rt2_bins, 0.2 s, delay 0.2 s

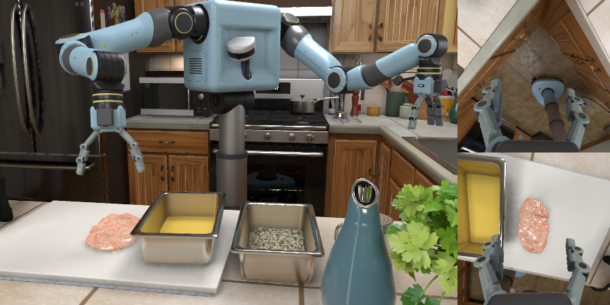R 395 -620 149, 16 -8 -98, -50 -86 -1, 104. L 614 241 201, 0 0 -100, 0 -100 0, 104. Camera 1259 -935 386, -79 58 -21, 59 81 0

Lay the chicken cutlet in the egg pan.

0 128 128 112 128 128 128 0 127 128 112 128 128 128 0
